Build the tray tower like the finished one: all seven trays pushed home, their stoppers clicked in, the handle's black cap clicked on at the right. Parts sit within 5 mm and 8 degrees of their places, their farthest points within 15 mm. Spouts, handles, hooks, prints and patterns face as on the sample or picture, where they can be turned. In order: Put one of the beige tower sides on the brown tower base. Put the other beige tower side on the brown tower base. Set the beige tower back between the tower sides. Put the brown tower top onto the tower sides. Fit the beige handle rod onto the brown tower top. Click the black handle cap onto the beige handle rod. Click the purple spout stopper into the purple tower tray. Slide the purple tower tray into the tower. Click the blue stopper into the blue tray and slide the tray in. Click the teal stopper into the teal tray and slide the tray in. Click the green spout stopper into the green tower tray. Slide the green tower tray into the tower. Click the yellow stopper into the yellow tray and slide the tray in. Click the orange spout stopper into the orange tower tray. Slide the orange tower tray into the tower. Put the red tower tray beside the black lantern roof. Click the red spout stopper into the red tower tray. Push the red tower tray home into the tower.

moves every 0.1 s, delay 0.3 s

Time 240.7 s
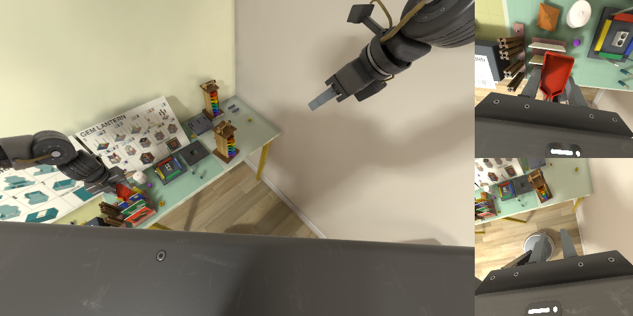C557 R549563336473590534578500562026e628501296 L382658315500600500583500555047e347555277

B530499502
B543499502
B551499502
B551499503
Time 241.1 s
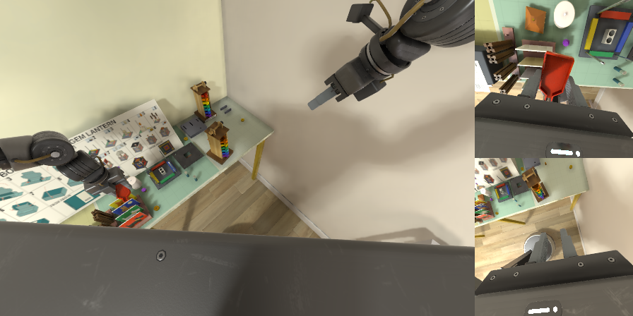C557 R549562337473590535578499562026e628501301 L382658316500600501583499555047e348555281

B544499503
L499499497 B532499503
B517499503
hold
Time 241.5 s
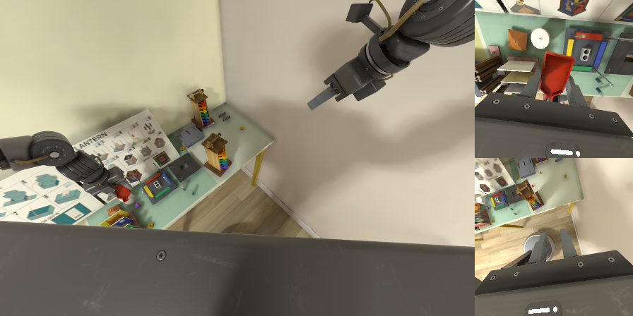C557 R549563336473590534578500562026e627501296 L382658314500600500583500555047e347554276

hold
hold
hold
hold
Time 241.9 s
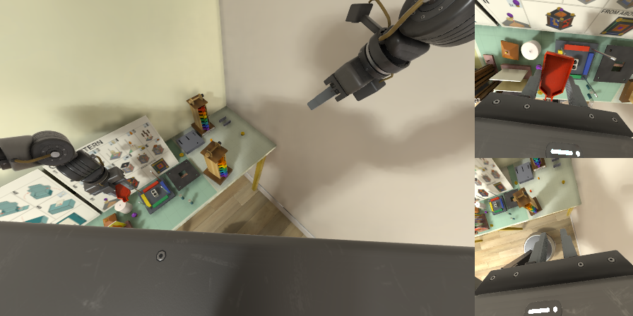C557 R549563336473590534578500562026e627501296 L382658314500600500583500555047e347554276

hold
hold
hold
hold
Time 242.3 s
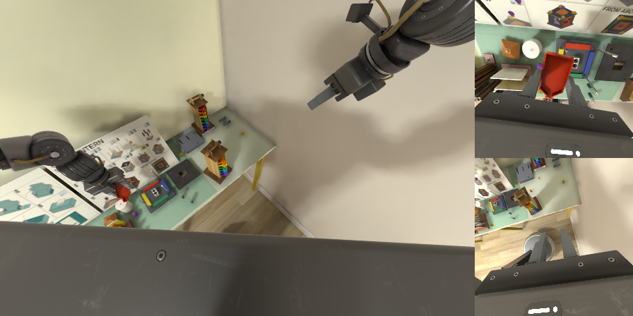C557 R549563336473590534578500562026e627501297 L382658315500600501583500555047e347555277

hold
L515494505500499500500 B500500500
L531489508500497500500
L544488511500496500500
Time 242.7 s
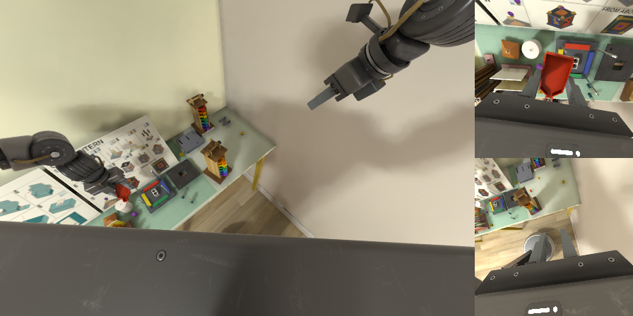C557 R549563336473590534578500562026e627501298 L382658315500600501583499555047e347555278

L550490511500495500500
L552494512499495500500
L552497512499494500500e533503551
L552500512500494500500e535503549
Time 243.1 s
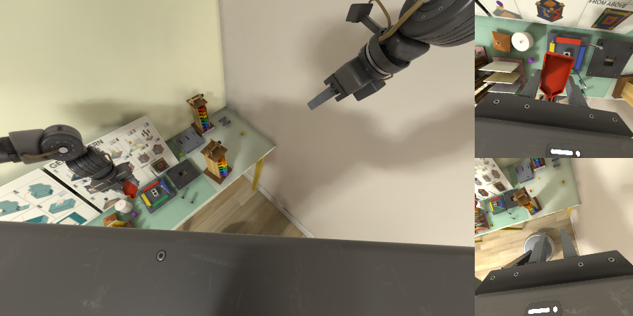C557 R549563336473590534578500562026e627501297 L393654318500600501581499558047e351555285

L552501512500494500500e540505547
L551507511500493499500
L548515511500493499500
L541528509500493500500
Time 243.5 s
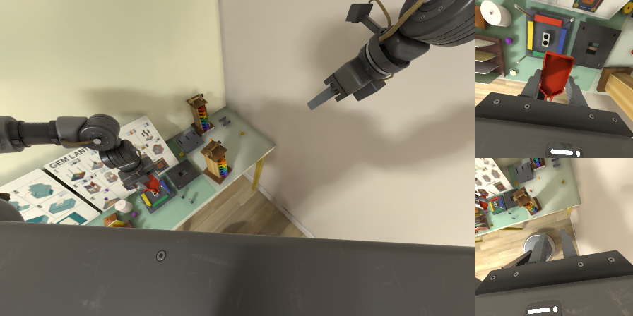C557 R549563336473590534578500562026e627501297 L415653323500600501576500565047e364557306

L532538508500494500500
L524546506500494499500
L518550504501494500500e524534505
L515550503501494500500e523533502
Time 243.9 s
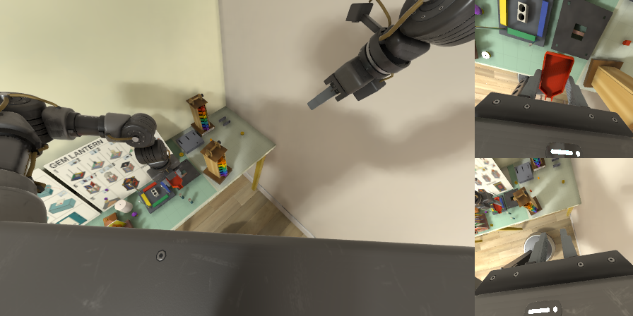C557 R549563336473590534578500562026e627501297 L435659327500600500569500572047e381563322

L515548504501495500500e522533499
L514544504501496500500e520531497
L511535503500497500500e516524497
L505520501e509513498
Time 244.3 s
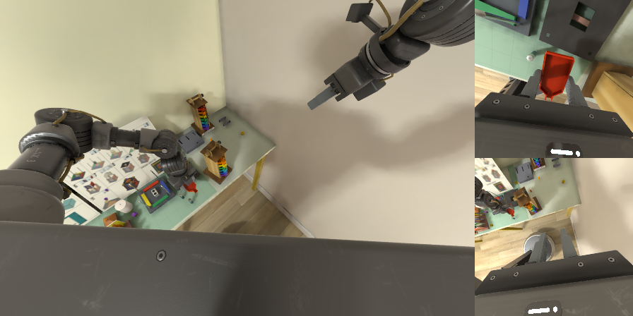C557 R549563336473590534578500562026e627501297 L444680329500600500563500578047e393578325

hold
L499500500
hold
hold
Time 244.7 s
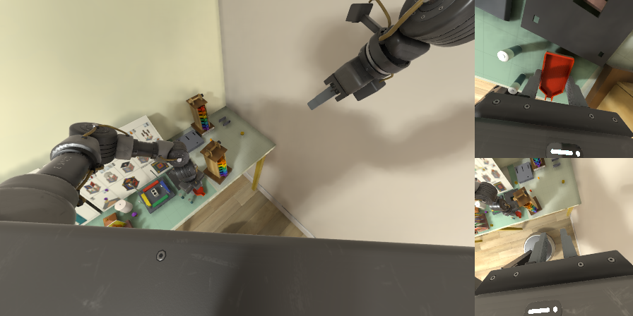C557 R549563336473590534578500562026e627501297 L449695331500600500559500581047e400588324

L500503499
L500506499
L500508499501500500500
L500507500
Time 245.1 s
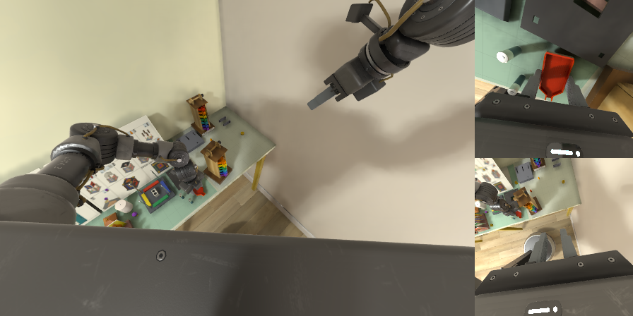C557 R549563336473590534578500562026e627501297 L449695331500600500559500581047e400588324

L500504500
L500501500500500500515
hold
hold
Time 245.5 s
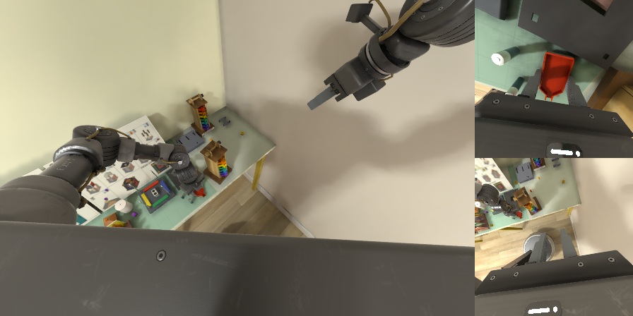C557 R549563336473590534578500562026e627501297 L449698331500600501559500581047e400590323

hold
hold
hold
L500489501500499499465
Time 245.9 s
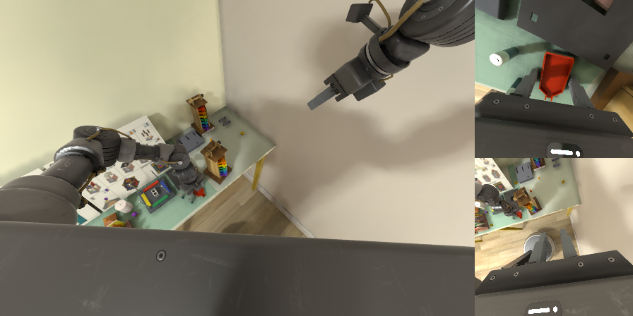C557 R549563336473590534578500562026e627501297 L449698331500600500559500581062e400590323

L498479504501497499500
L492476518503489497500
L487478531504479495500
L484480537505472493500
L484483538505469492500e476488491
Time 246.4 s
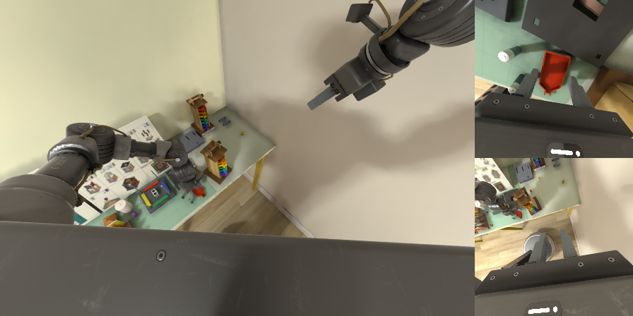C557 R549563336473590534578500562026e627501297 L448692332501600502556498583052e398588323

L487487537504469491500
L491488537504469490500
L497492536504469489500
L503496536503470488500
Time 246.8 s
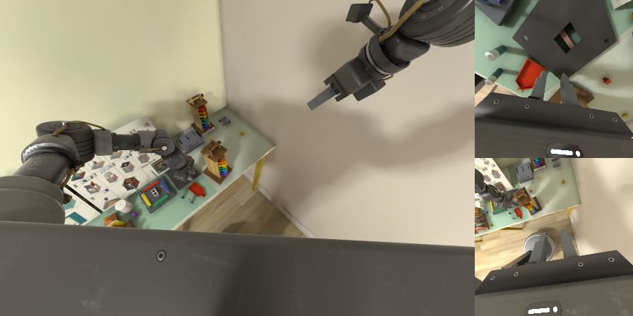C557 R549563336473590534578500562026e627501297 L441684350510599512512487598027e387582320

L510501536502470488500
L516505536501470487500
L521508536501471486500e517516503
L523510536501472486500
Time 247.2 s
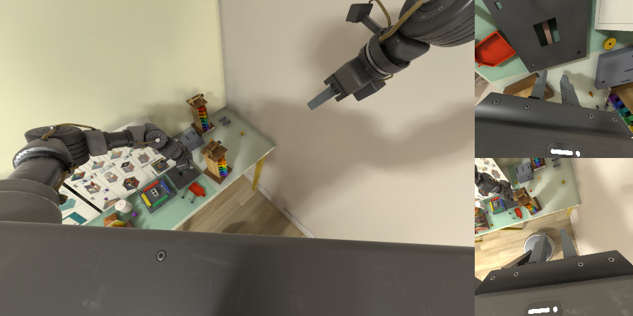C557 R549563336473590534578500562026e627501297 L441682363518596521470485594027e385583317

L524509532500476487500
L521508527500482490500
L512505516500490495500
hold
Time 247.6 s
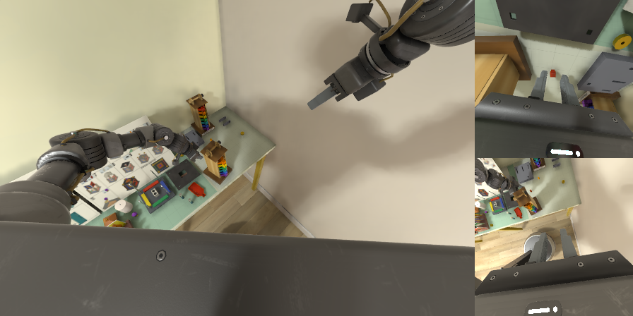C557 R549563336473590534578500562026e627501297 L450685379526592531432495573027e392590318

L500500500
hold
L501501499
L503509500500499500500
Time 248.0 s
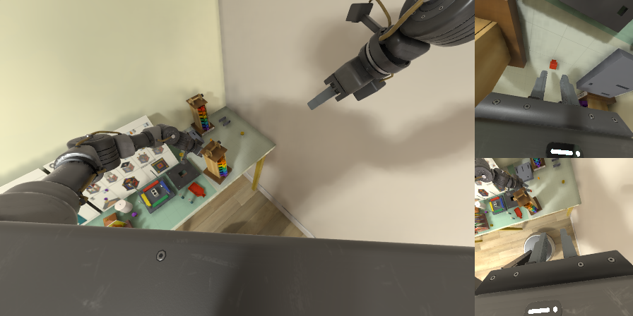C557 R549563336473590534578500562026e627501297 L454687384528590534423500564027e398594320

L504518500500497500500
L503519500
L501514500
L500507499
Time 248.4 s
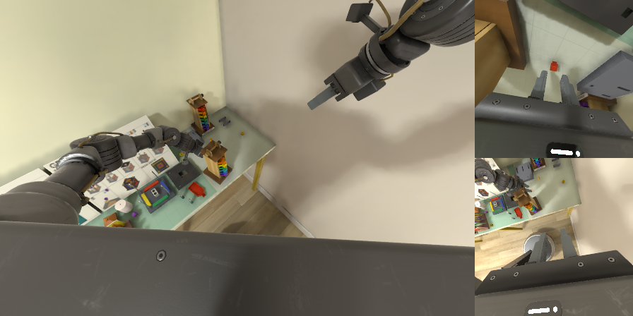C557 R549563336473590534578500562026e627501297 L455691384527590534422500562027e401597319

hold
L500500500
hold
L500500500500500500473
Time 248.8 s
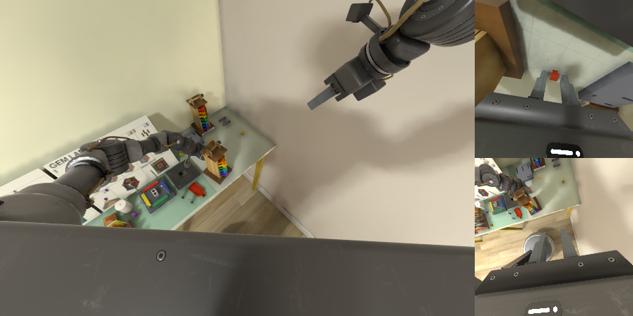C557 R549563336473590534578500562026e627501297 L455695384527590535421500562027e403599319

hold
hold
hold
hold
hold
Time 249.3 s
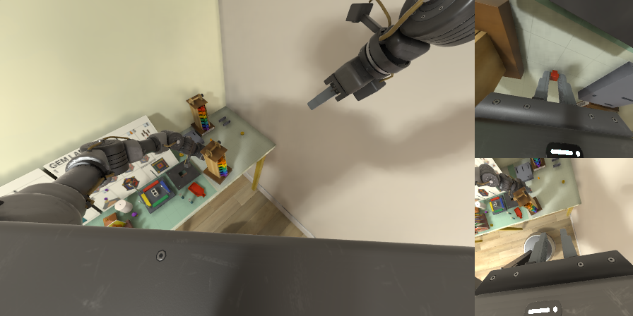C557 R549563336473590534578500562026e627501297 L455695384527590535421500562014e403599319

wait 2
L497489498501503501500
L493479494502508504500
L485478488505517509500
L478482482506525514500e474476500
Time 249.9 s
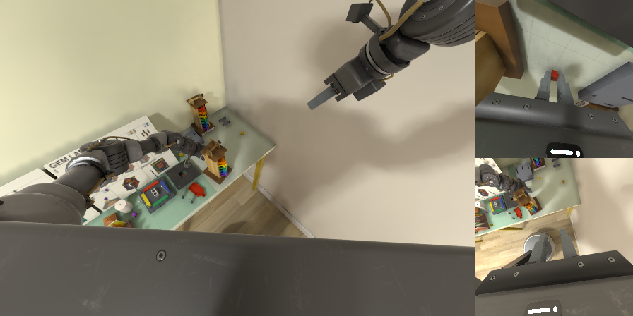C557 R549563336473590534578500562026e627501297 L455694384527590535422500562014e403599319

L475485481507530516500e475474500
L477487482507531516500
L478488482506532517500
L479488483505532517500
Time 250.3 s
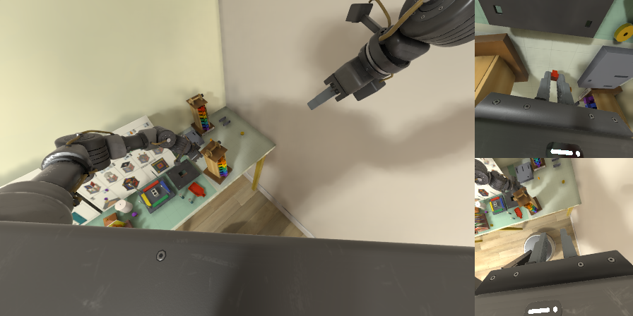C557 R549563336473590534578500562026e627501297 L448686379523591535443483581014e393592319

L480489484505532517500
L481490485504532517500
L481490485504532517500e491480502
L482490486503532516500
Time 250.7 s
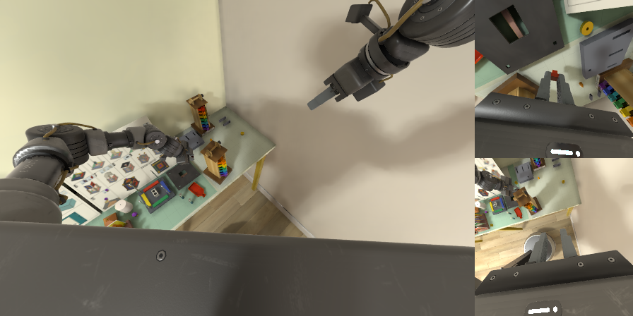C557 R549563336473590534578500562026e627501297 L439681371516593534492467594014e385583318

L482490486502532516500
L483490486502532516500
L483491487502532516500
L483491486501533517500e495483501
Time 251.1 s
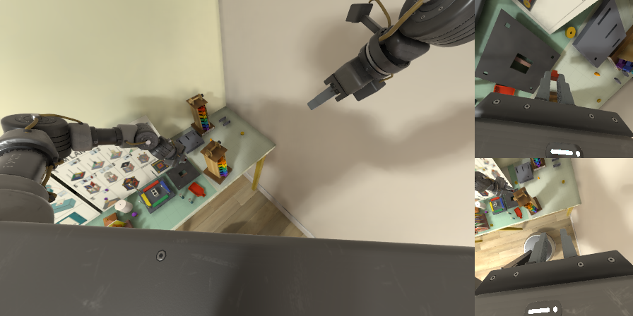C557 R549563336473590534578500562026e627501297 L431676365509594533544467583014e380574318

L485492485500532516500e497483502
L487492484499532516500
L490494481499533516500
L495497479498533516500e499500499
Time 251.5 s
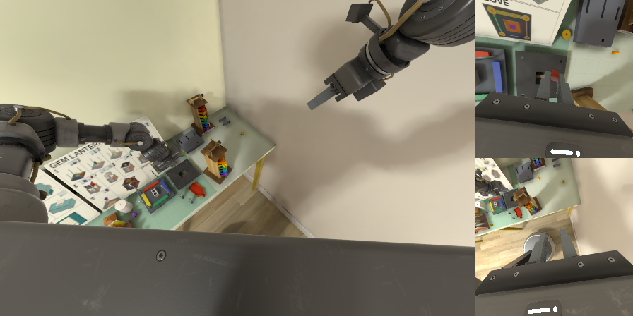C557 R549563336473590534578500562026e627501297 L424672359502595532584481551014e377568318

L502501480497532516500
L509504481497532516500
L514506484497533516500e518511512
L517508486496533515500
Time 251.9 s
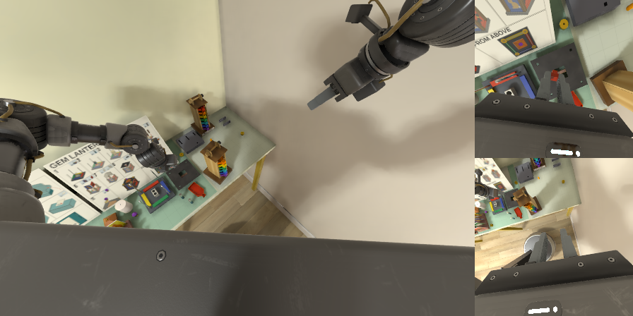C557 R549563336473590534578500562026e627501297 L420670351495595531600503506014e376564318

L518509486495533515500
L518509488495532515500e533513516
L518510487494531515500e533516514
L520510487493532515500e537514515
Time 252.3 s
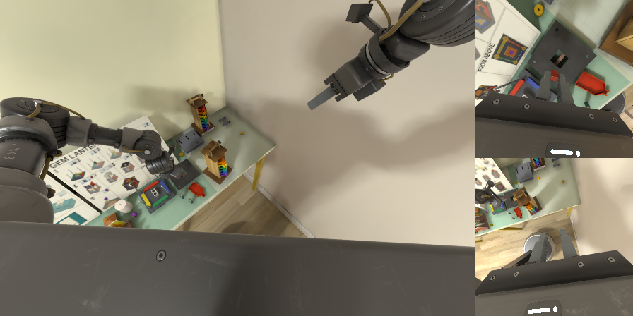C557 R549563336473590534578500562026e627501297 L426673344488595530588524458014e383567322

L520509487493532515500
L520509487492532515500
L521510487492532515500
L521510487491531515500
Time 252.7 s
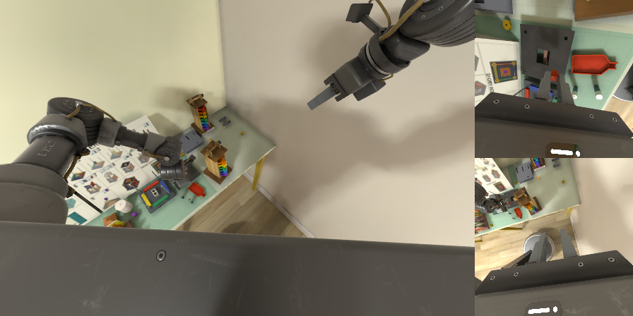C557 R549563336473590534578500562026e627501297 L436678338481594529546535418014e402574331

L522511485490531515500
L523512485490532515500
L524512483490531514500e553511501
L526512483489531514500e556509498
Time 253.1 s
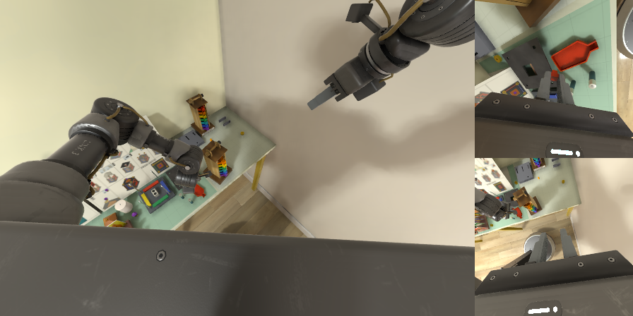C557 R549563336473590534578500562026e627501297 L443682333474593527502529404014e416577334

L525512484490527512500e549510495
L522511486491522510500
L513506491495512506500
hold
